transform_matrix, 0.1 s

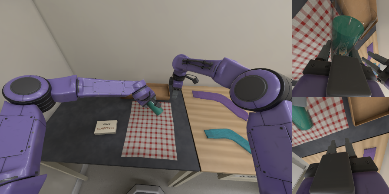R 633 -137 133, 0 0 -100, 99 -15 0, 31. L 577 12 114, 44 -23 -87, 55 -69 46, 59. Base. Head 4 46. Camera 132 5 616, 69 5 -72, 7 -100 0
right matrix: 0.152 0.988 -0.003 0.633 0.988 -0.152 -0.001 -0.137 -0.001 -0.003 -1.000 0.133; gripper: 0.031
left matrix: 0.706 0.554 0.440 0.577 0.685 -0.692 -0.228 0.012 0.179 0.462 -0.869 0.114; gripper: 0.059
base: 0.000 0.000 0.000
head: 0.069 0.802

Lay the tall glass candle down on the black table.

right matrix: 0.030 1.000 -0.003 0.637 1.000 -0.030 -0.001 -0.138 -0.001 -0.003 -1.000 0.105
left matrix: 0.619 0.703 0.351 0.563 0.784 -0.577 -0.227 0.010 0.043 0.416 -0.908 0.109; gripper: 0.049
